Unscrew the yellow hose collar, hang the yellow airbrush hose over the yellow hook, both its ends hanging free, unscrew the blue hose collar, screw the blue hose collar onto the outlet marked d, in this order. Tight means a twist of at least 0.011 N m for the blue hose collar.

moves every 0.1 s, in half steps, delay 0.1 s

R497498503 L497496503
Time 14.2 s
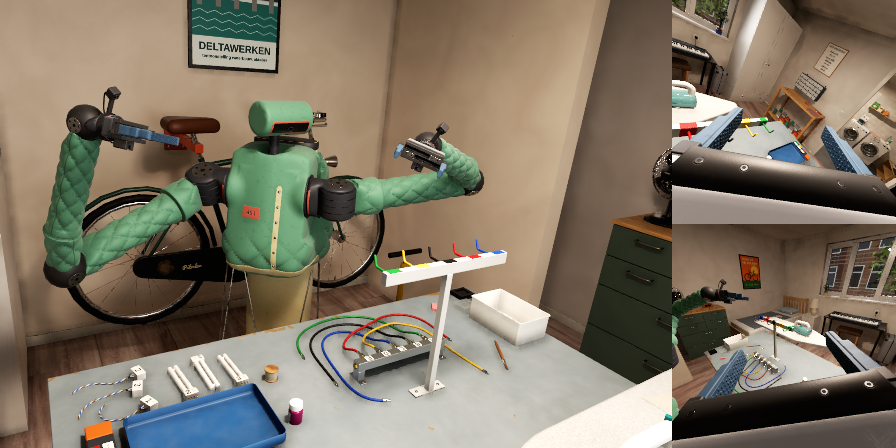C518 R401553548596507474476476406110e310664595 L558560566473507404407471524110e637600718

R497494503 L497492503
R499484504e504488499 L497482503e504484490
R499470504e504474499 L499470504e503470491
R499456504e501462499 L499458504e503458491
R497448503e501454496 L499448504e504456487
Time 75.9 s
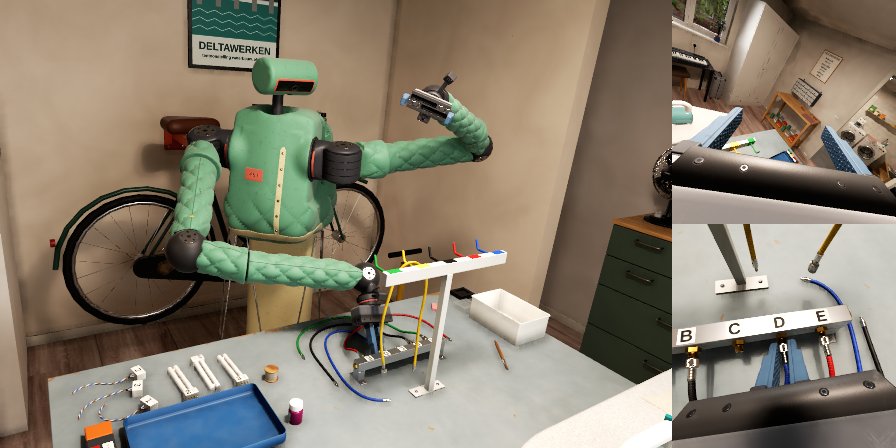C518 R544689544524576440415487449012e407631567 L558526566472507404407471524110e637565717

R501496504542502427500
R501494504542502427500e413600553
R501494504540502433500
R500494503534502441500
R499494501525502457500
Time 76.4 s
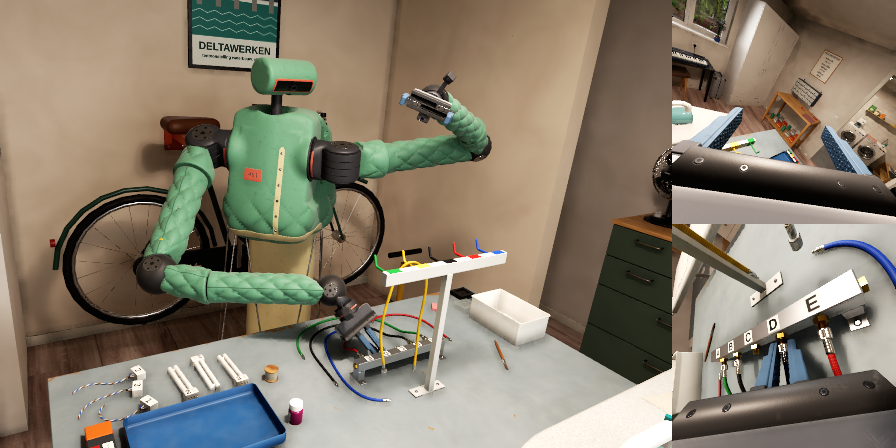C518 R545688545571563468430557458012e383655578 L557526566473507404407471524110e637565718

R499496501515502476510
R499496501508502486500e495512509
R497496500503502494500 L497496503
R497498500492502514500
R496498501479500536500
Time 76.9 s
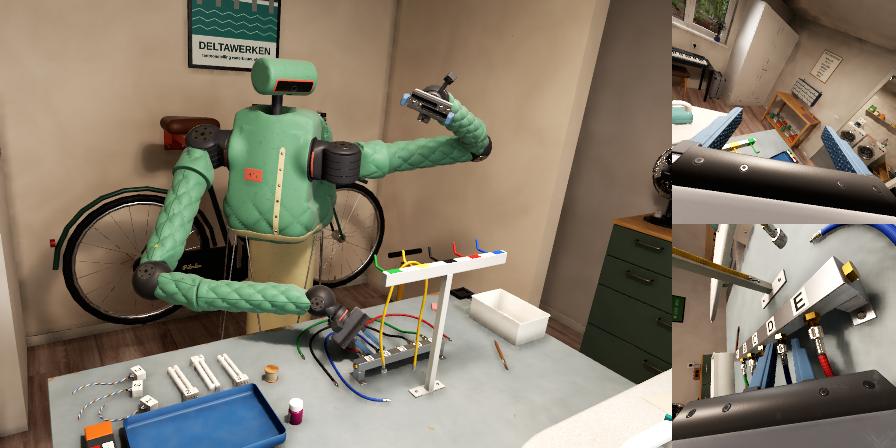C518 R545688544580554472439571464022e377664585 L558526566472507404408471524110e637565717

R497498503463500562500e567416439
R494500500449500584500
R496496499448500592500
R493496499452502584500
R492494500462502566500e613410472
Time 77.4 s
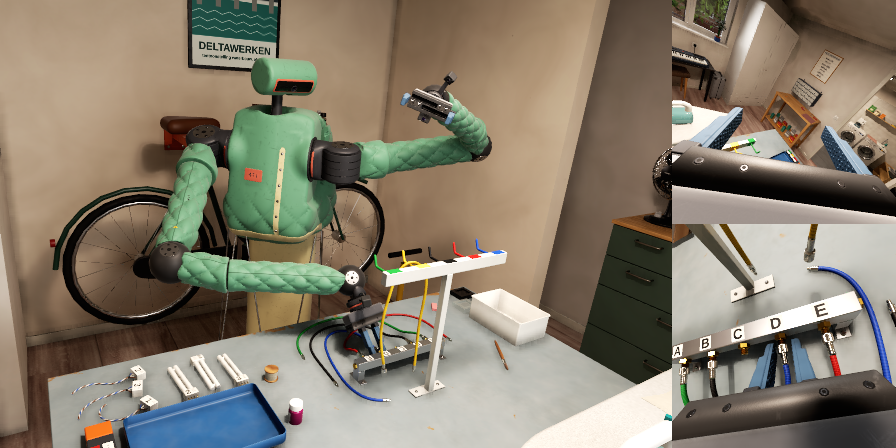C518 R545689544536577446414504449022e395642571 L558526566473507404407471524110e637565718

R493494502477500541486
R494494500488500521500
L492496503
R496496501505502491500
R497496503515500476500
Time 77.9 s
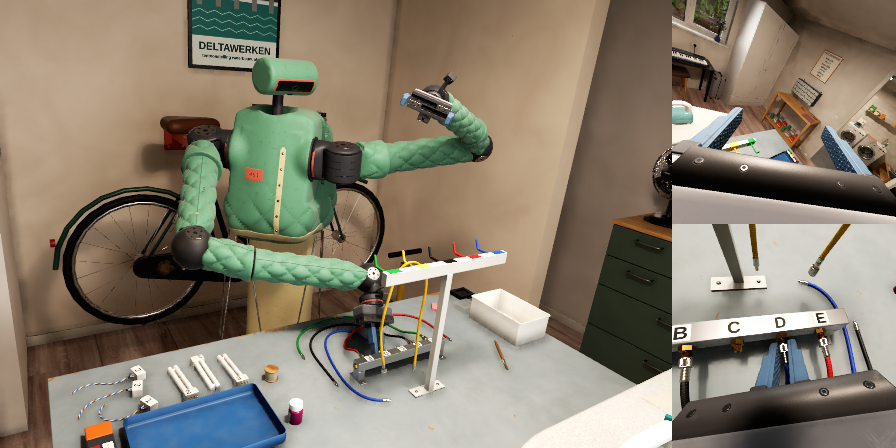C518 R544689544515574434417474451012e411628567 L558526566473507404407471524110e637565717

R500496503526500456495 L497496503
R501496504537502438500
R501496504542502427500
R501494504544502426500e412602554
R500494503540502433500
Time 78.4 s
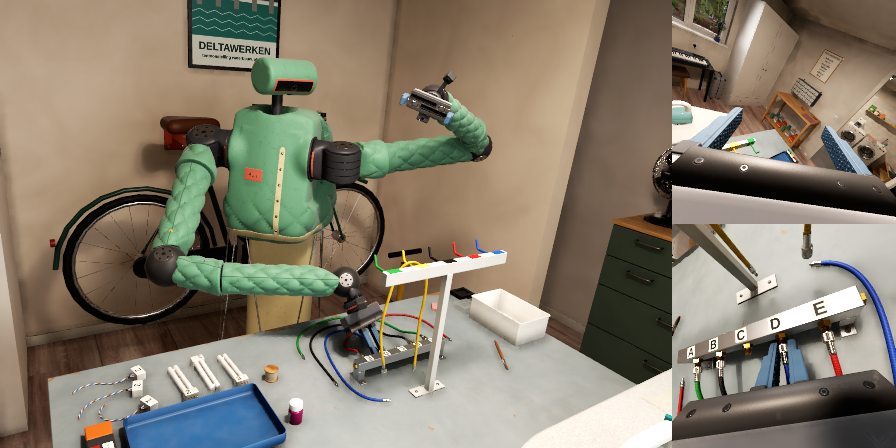C518 R545689544554573458419532451012e392646573 L557526566473507404407471524110e637565717

R500494503534502441500
R499494501523502459500e470552537
R497494503514502474500
R496496501507502490500 L499496504
hold
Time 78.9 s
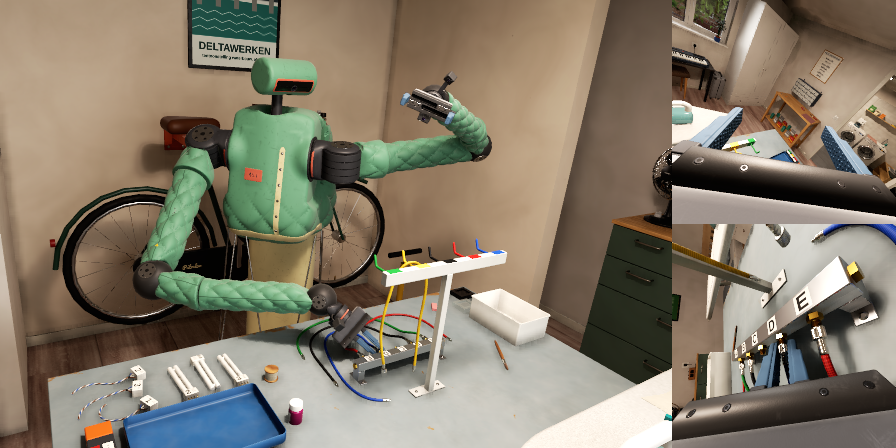C518 R546688545580554473440571464012e378663584 L558526566473507404408471524110e637565717

R496496501501502499500 L496496504
hold
R497496503500500500500
hold
hold
hold
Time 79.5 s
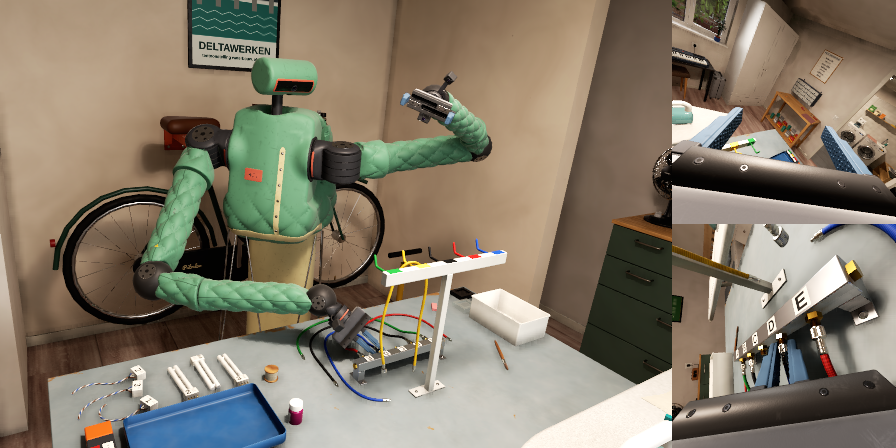C518 R546688545580554473440572465012e378664585 L558526566473507404407471524110e637565717

R496496501501500499510 L497496503
hold
R494498500490500513500
R497498500478500534500
R499498501462500563500e570416439
R496500501451500586500
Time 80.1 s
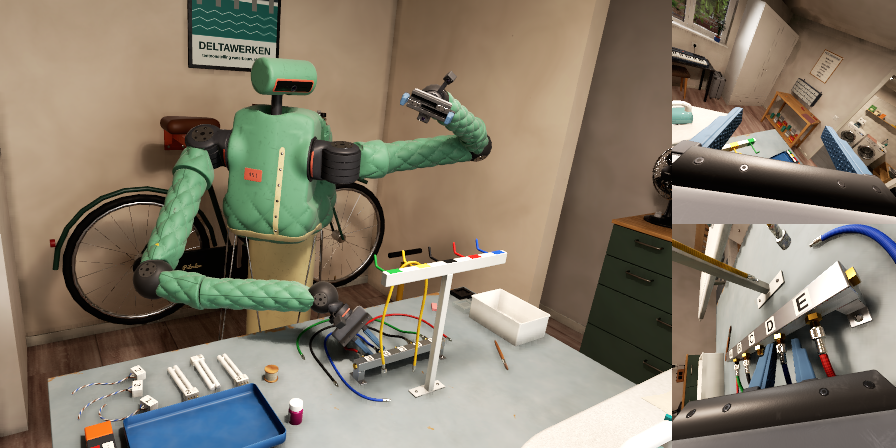C518 R545688544574560469433562460022e380660582 L557526566473507404407471524110e637565717

R494496500447500593500e626368430
R493496499452502584500
R493494499462502563500
R492494500477502539478
R493494502488500521500
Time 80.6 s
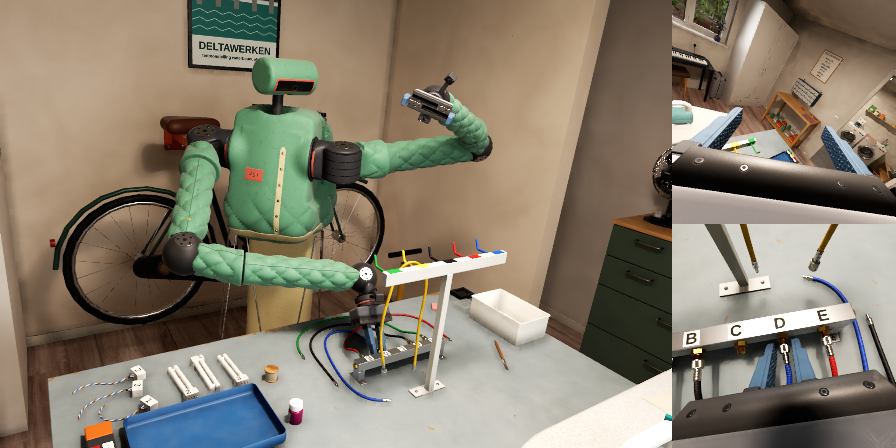C518 R544689544522575438415484450022e407632568 L558526566472507404408471524110e637565717

hold
R497496503506500494500 L494496503
R499496501514502480500 L496496504
R500496503525500460500
R501496504533500443500e418570521
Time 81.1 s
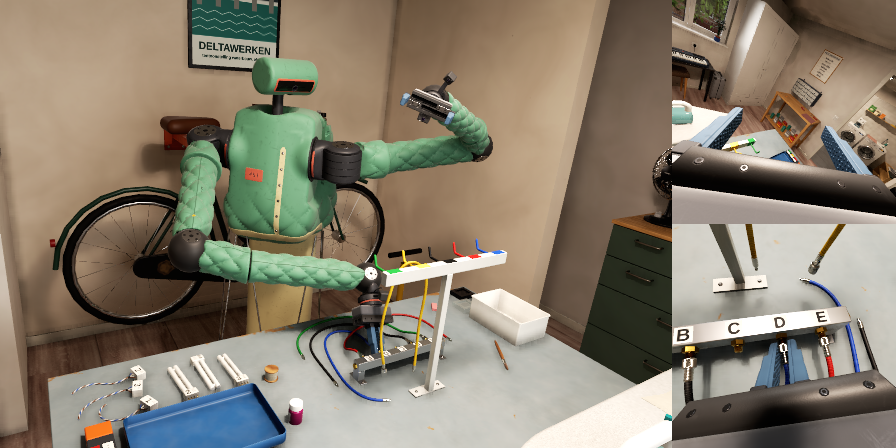C518 R544689544520576438415481450012e408631567 L558526566473507404407471524110e637565717

R501496504537502436500
R501494504538502434500
R500494503536502440500
R500494503529502450500e451568545
R499494501523502459500
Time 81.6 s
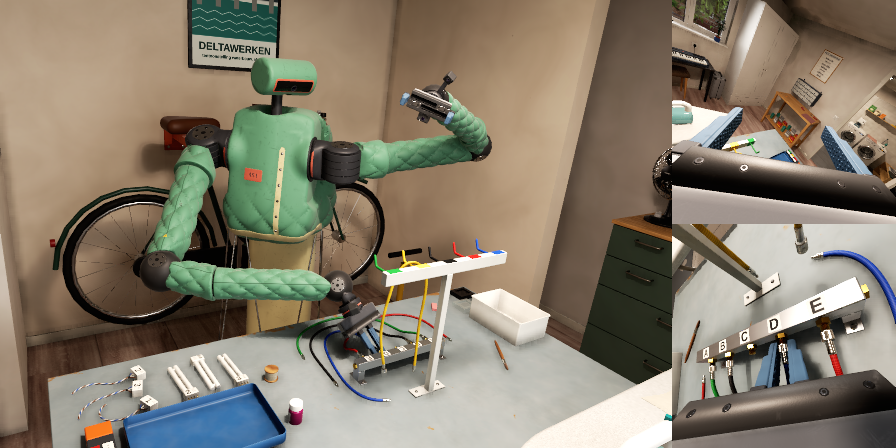C518 R545689544562569463423545454012e385653577 L557526566473507404407471524110e637565718

R499494501519502469500
R499494501515502476500
R497496500510502481500 L497496503
R497496500505502489500
hold
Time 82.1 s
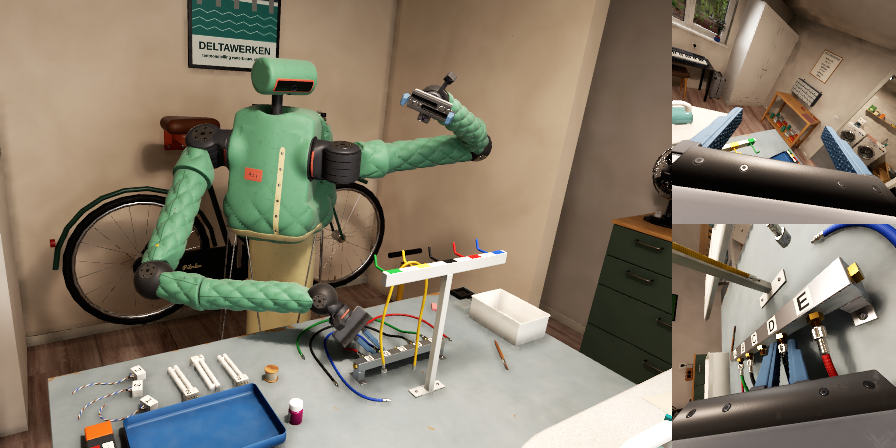C518 R546688545579555472439570464012e378664585 L558526566472507404408471524110e637565718

hold
R496496501504500493500e500500500
R496496501508500486500e496506504
R496496501508500486500
R496496501507502490500
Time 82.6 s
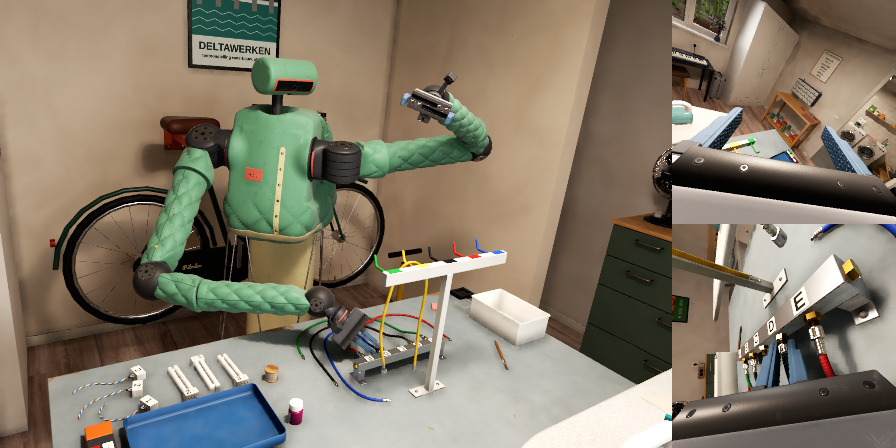C518 R546688545582551474443575466012e377665586 L558526566472507404407471524110e637565717

hold
hold
hold
hold
R497498500500500497515
hold
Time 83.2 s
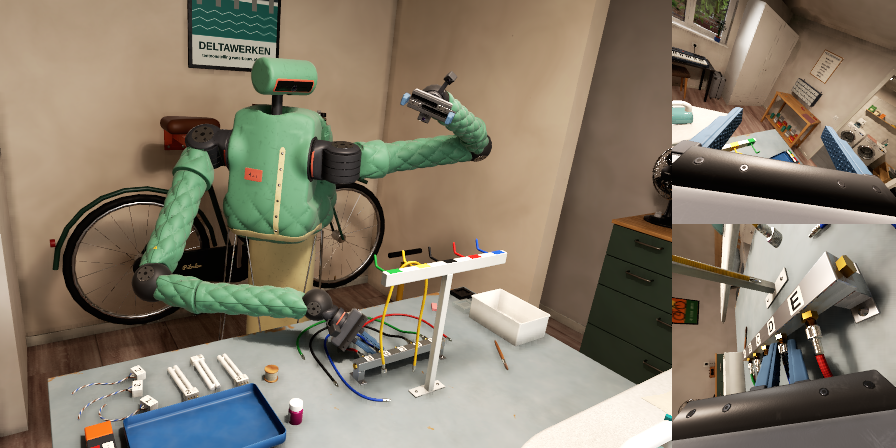C518 R546688545584548475446578469012e376666587 L558526566473507404407471524110e637565718

hold
hold
hold
hold
R492492506
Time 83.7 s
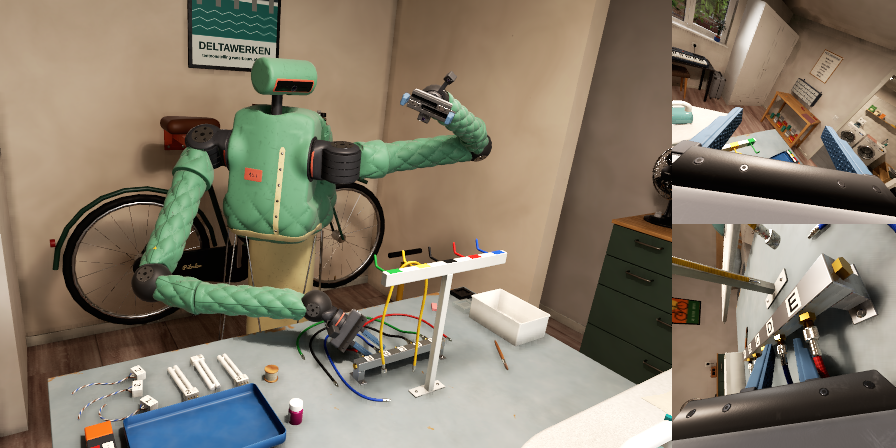C518 R545688544585547475447579469027e376667587 L558526566473507404407471524110e637565718

R480486509
R466476512499500501500
R455468515499500504500e466482492
R456456516493500513500e473466479
R466446515484500526500e494446461
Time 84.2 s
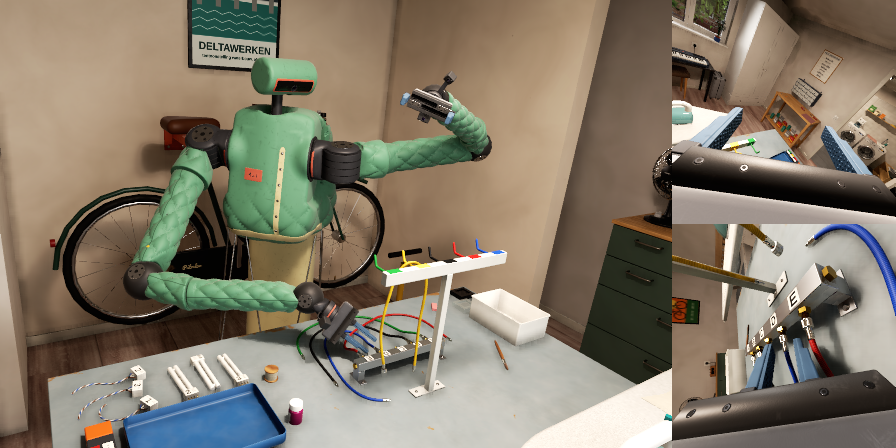C518 R538683547583549475445577468027e370666588 L558526566473507404407471524110e637565718

R480440515478500537500
R485432510474500544500
R487430510474500547500e544394431
R487434510475500543500e547392437
R487442507478500537500
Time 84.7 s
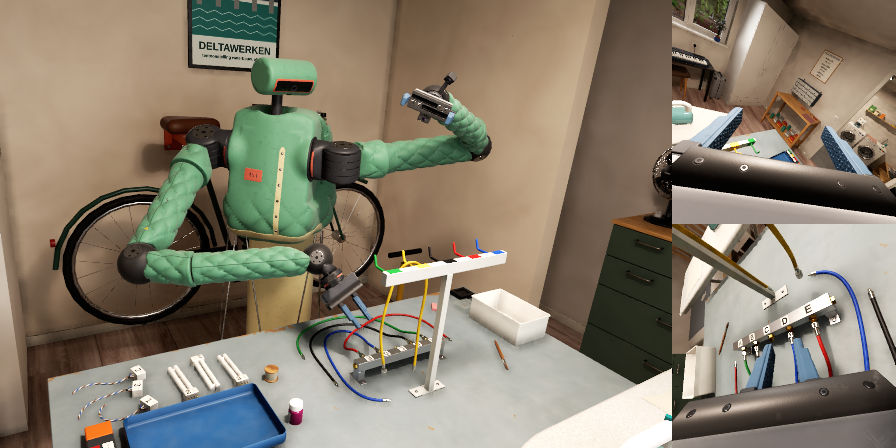C518 R533667549562568462423544455027e372646574 L558526566473507404408471524110e637565718

R487454507485500530500
R492464506489500523500
R494476506492500514500
R497484503495500509500
hold
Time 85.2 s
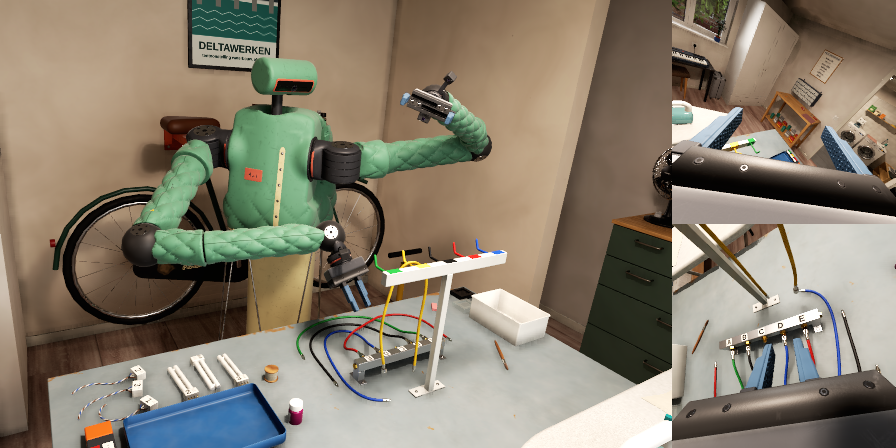C518 R531658550547575453416521451027e379628565 L558526566473507404407471524110e637565718

hold
hold
hold
hold
R497498503
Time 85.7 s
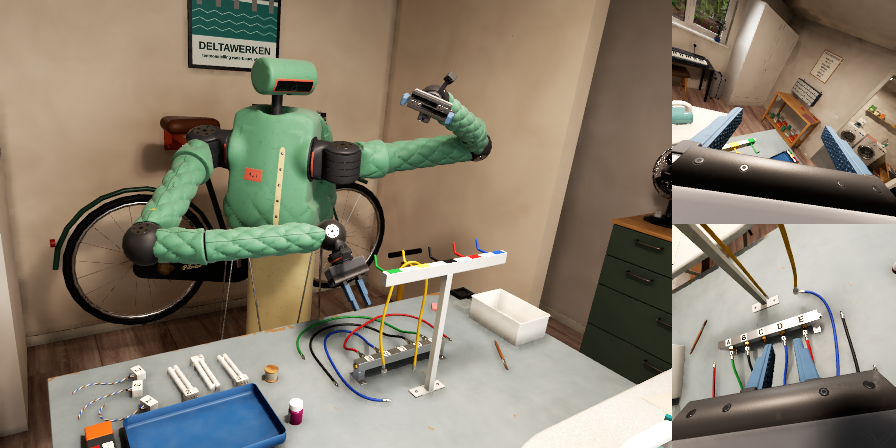C518 R531657550546575453416521451027e380627565 L558526566473507404407471524110e637565718

hold
R497496503
hold
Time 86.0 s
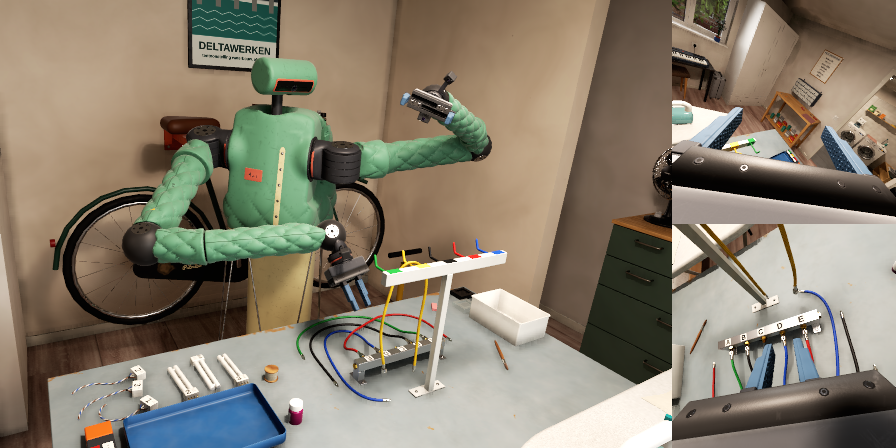C518 R531658550546575453415521451027e380627565 L558526566473507404407471524110e637565718

hold
hold
hold
hold
hold
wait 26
done
